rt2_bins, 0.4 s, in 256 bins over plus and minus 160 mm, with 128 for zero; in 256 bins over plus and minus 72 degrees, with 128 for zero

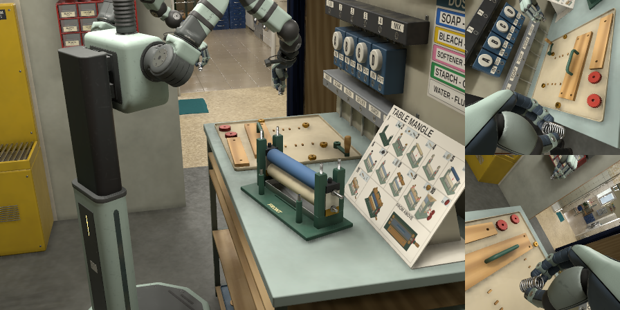R 496 -233 1103, 11 -4 -99, 38 92 0, 12, tips 13 26 104, 20 51 105, 6 50 104, -8 36 47. L 489 217 1118, 10 5 -99, -49 87 -1, 11, tips 13 -26 104, 19 -50 105, 6 -49 105, -8 -36 48. Base. Camera -809 -1548 1605, 59 72 -38, 76 -64 -3

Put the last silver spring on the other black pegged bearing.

0 114 130 137 129 128 137 255 128 129 128 127 127 128 128 128 128 128 128 128 128 128 128 128 128 128 255 128 128 128 128 128 128 128 128 128 128 128 128 128 128 128
